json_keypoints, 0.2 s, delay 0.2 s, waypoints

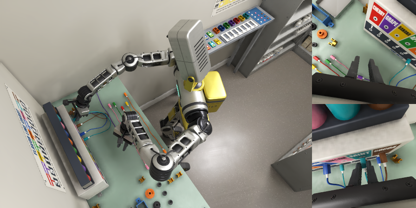R 682 -7 151, 45 23 -87, 44 -90 0, 14. L 429 213 199, 28 35 -89, 78 -63 0, 25. Base. Camera 349 560 1277, -11 -47 -88, -99 14 5
{"right": {"points": [628.2, -33.7, 255.0, 674.3, 8.5, 151.2, 689.3, -21.9, 151.0]}, "left": {"points": [395.2, 170.3, 305.9, 446.7, 198.6, 198.9, 411.7, 226.9, 199.0]}, "base": [0.0, 0.0, 0.000]}

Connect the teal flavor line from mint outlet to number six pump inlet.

{"right": {"points": [633.8, -31.0, 252.8, 686.4, 5.7, 150.9, 695.2, -12.3, 150.9]}, "left": {"points": [397.0, 170.6, 305.1, 448.2, 198.8, 198.0, 413.3, 227.1, 198.1]}, "base": [-0.2, 0.2, 0.000]}
